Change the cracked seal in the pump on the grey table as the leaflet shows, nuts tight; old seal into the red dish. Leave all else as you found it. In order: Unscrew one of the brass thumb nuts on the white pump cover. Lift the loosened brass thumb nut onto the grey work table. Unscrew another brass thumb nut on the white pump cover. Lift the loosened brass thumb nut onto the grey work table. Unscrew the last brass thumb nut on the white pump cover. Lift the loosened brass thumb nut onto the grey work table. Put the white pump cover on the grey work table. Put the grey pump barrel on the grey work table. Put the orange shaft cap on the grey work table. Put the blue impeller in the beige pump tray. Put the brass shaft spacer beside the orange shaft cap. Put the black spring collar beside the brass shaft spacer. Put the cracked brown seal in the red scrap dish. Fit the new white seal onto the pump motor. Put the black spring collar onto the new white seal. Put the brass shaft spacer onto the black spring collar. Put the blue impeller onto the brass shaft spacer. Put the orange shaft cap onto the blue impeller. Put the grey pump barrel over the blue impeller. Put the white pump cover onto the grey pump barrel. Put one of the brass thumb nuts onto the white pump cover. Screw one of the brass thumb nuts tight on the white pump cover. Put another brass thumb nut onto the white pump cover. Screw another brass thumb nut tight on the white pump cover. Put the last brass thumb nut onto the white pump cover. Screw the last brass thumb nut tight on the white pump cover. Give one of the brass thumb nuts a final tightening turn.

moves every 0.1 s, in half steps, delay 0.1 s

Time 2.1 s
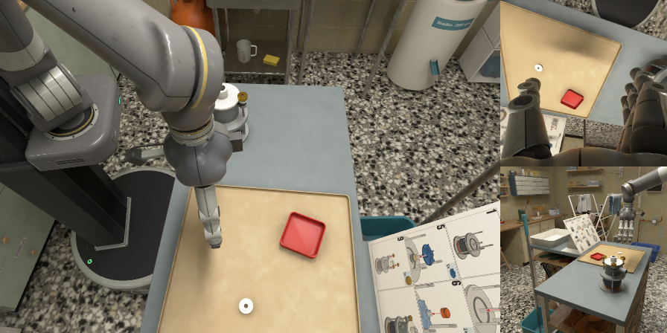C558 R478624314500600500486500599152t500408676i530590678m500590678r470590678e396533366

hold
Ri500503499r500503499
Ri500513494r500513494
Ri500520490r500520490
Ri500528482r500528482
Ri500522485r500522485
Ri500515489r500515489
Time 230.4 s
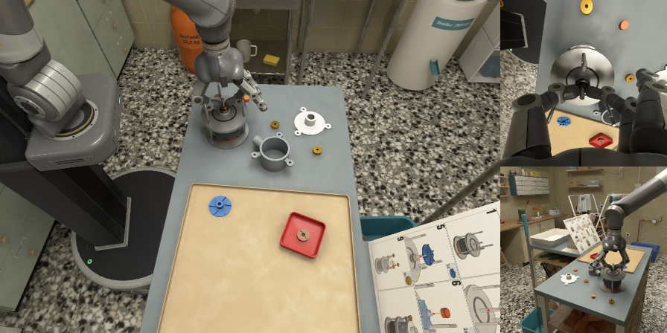C558 R479649391500600500597500525009t500481658i530599675m500513660r470599675e393531383

Rt500500501m500499500
Rt500498500m500501500
Rt500497500m500503500
Rt500495500m500505500
Rt500492500i500507496m500510500r500507496
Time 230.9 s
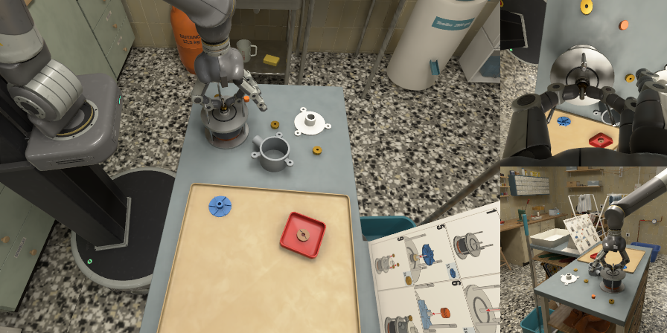C558 R479649391500600500597500525011t500480659i530599675m500514660r470599675e393531383

Rt500494500i500514491m500509500r500514491
Ri500515491r500515490
Rt500499499i500514490r500515490
Ri500513490r500513490
Ri500510492r500510492
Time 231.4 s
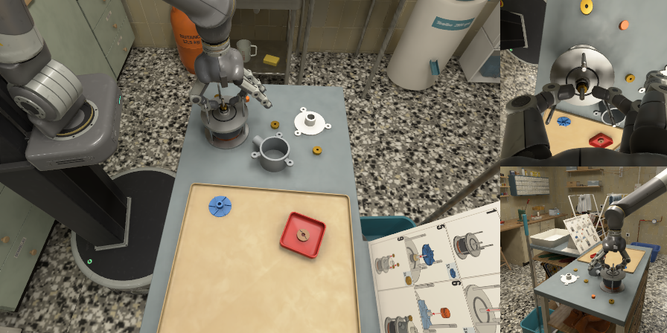C558 R479649391500600500597500525028t500473658i530616664m500524660r470617664e393531383

hold
Ri500503497
hold
R500490500r500501499
R500474500i500504497
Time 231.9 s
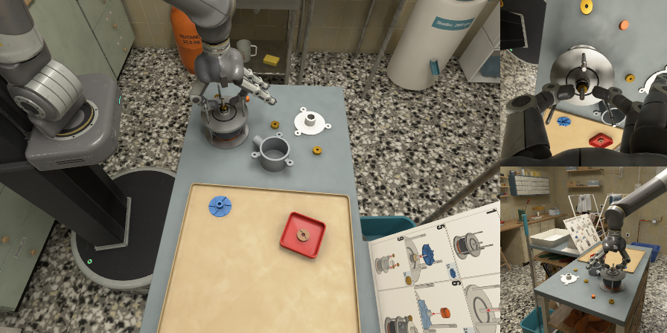C558 R479649391500600500597500525028t500473658i530622659m500524661r470624658e393531383

R498452501
R500432500i500503497
R500414492501502502500
R500402477501506502500
R498428449501512502500
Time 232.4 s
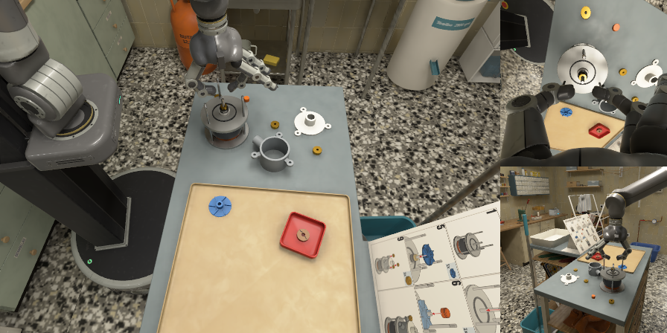C558 R478633390501600500597500524028t500473658i530625657m500525660r470625657e386530385

R496482412501520502500
R498524387501526502500
R496538379500530500500
R494536381498532501500
R495534383498534501500
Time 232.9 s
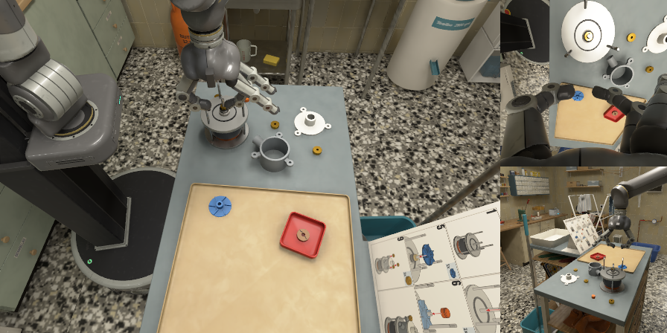C558 R478629366500600501600500504028t500473658i530625657m500525660r470625657e385530383

R497538383498532501500
R495540383500528500500
R495552400499522498500e533510456
R497576430498516499500
R497588459
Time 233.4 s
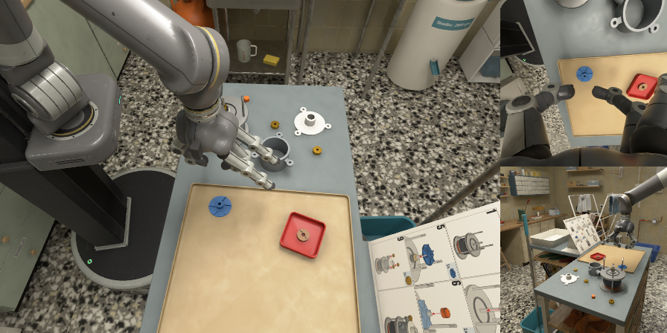C558 R477641335500600501597501476028t500473658i530625657m500525660r470625657e395532373

R500584484498502499500
R501572496
R500558500
R500540500
R500522500
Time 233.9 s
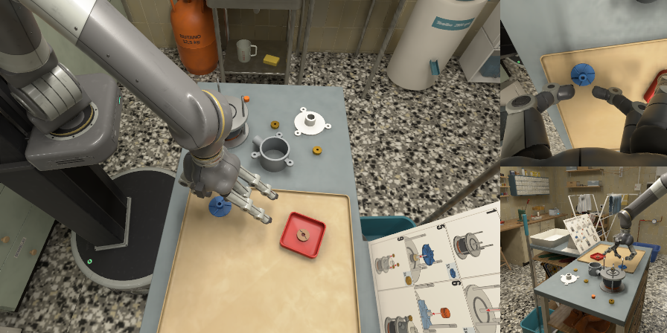C558 R476663329500600500596500472028t500473658i530625657m500525660r470625657e405536364

R501510502
R501506502
hold
hold
hold
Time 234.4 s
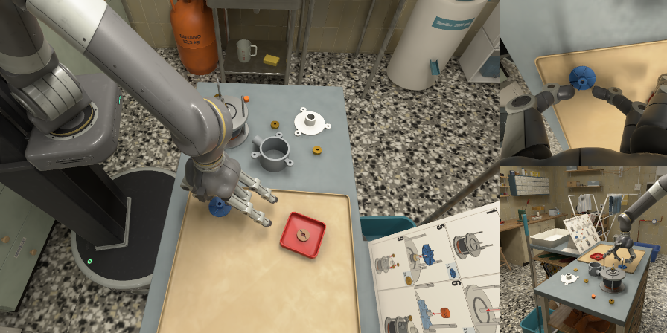C558 R476665329500600500596500473028t500473658i530625657m500525660r470625657e406537364

hold
R500518500
R499534502
R501530502
R501518502
R498510501
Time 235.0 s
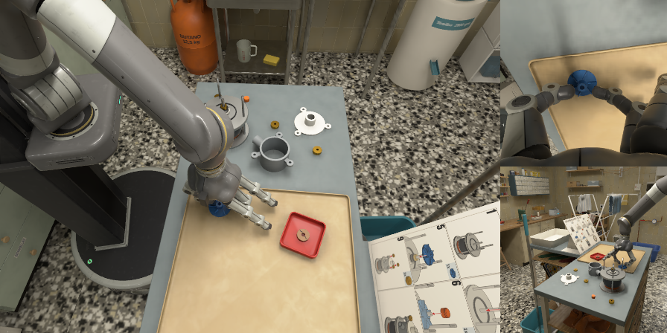C558 R477671329500600500596500472028t500473658i530625657m500525660r470625657e408538362

hold
R500500500
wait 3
Rt500505500m500494499
hold
hold
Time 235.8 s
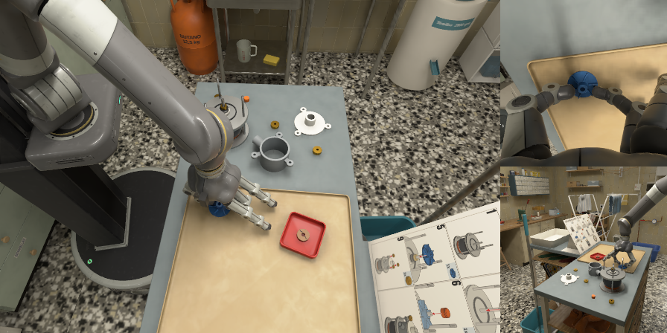C558 R476672329500600500596500473027t500474658i530625657m500524660r470625657e409538362

Rt500503500m500495500
Rt500503500m500495500
Rt500503500
Rt500504500m500495500
Rt500504500m500495500
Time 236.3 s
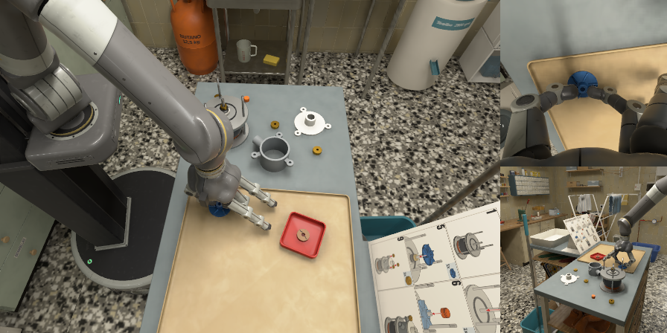C558 R476672329500600500596500473012t500480658i530625657m500515660r470625657e409538362

Rt500504500m500495500
R500502500t500500499m500498499
Rt500503497i500496504m500494496r500496504
Rt500505496i500493506m500491494r500493506
R500492500t500506496i500493506m500490494r500493506
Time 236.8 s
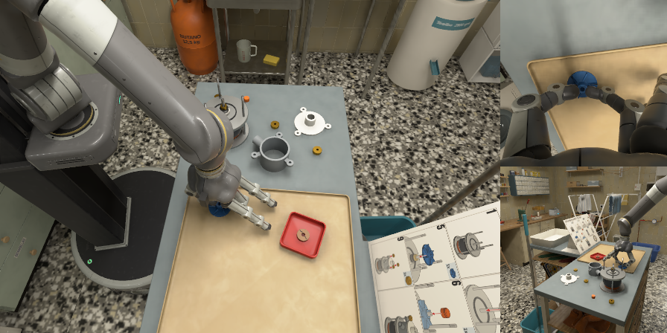C558 R477672329500600500596500473009t500481658i530624658m500513660r470623658e409538362

R500476500t500507497i500492506m500489495r500492506
R501454502i500492506r500492506
R500436506i500492506r500492506
R500416515i500492505r500492505
R501402527i500492505r500492505
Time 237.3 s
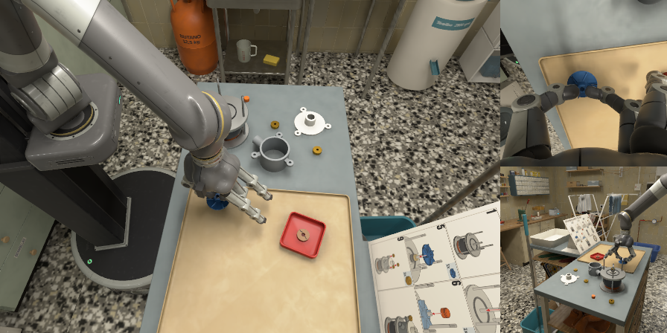C558 R476660330501600500596499473009t500481658i530611667m500513660r470611668e404536365

R503398547501496502500i500492505r500493504
R503404565501488502500i500492505r500492504
R504418584501478502500
R504436598501470502500i500496502r500494503
R505450609501464502500r500494503
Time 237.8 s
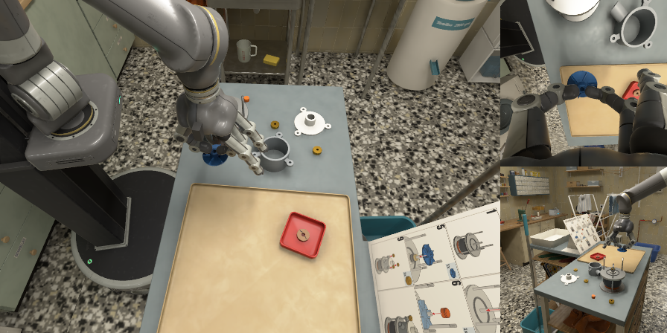C558 R477635347501600499599499485009t500481659i530601674m500513660r470600674e390531377

R506462612501462502500
R506472612502464501500i500498501
R504476607502468501500
R503480595501476502500
R504488582502482499500
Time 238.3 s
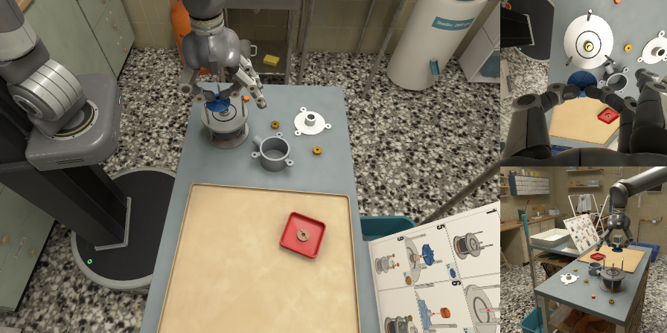C558 R478625378500600499598500518009t500481659i530598675m500513660r470595676e383529384

R505504563502488499500
R501518543
R501522525
R500516508
R500510500
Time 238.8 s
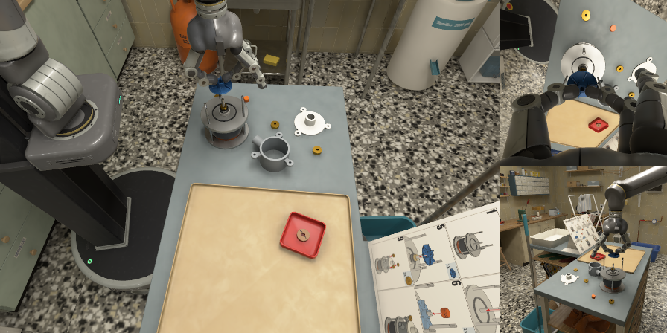C558 R479628391500600500597500525009t500481659i530598676m500513660r470595676e385530385

R500506500
hold
hold
hold
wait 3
R499516498
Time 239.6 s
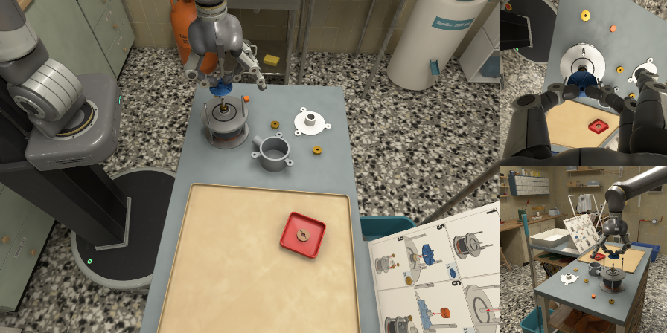C558 R479629391500600500597500525009t500481659i530598676m500513660r470595676e385530385

R499532498
R502538499
R502534499
R500524500
R500514500
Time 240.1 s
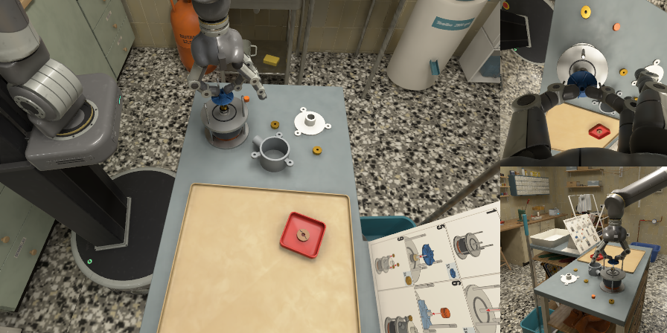C558 R479638391500600500597500524009t500481659i530598676m500513660r470595676e388530384

R500510500
R500512500
R500520500
R500526500
R500522500
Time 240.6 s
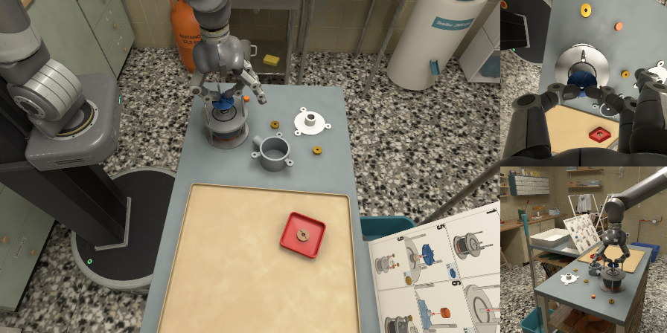C558 R479642391500600500597500524009t500481659i530598676m500513660r470595676e390530384

R500514500
hold
R499504498
hold
hold
